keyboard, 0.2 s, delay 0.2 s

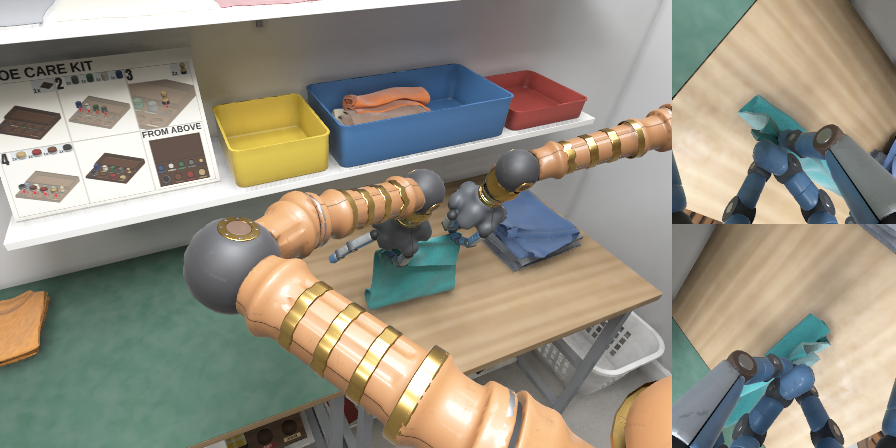R 298 703 831, -20 89 41, 29 45 -84, 0, tips 0 0 172, 139 0 161, 0 13 177, 22 0 137. L 131 703 769, -10 89 45, -28 -45 84, 3, tips 0 5 176, 140 0 161, 0 -17 178, 23 0 138. Base. Camera 920, 0 64 77, 100 -1 0

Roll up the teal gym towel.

R> a4 f2 w12 i4 j1 L> a3 f2 w11 i4 j2 x3
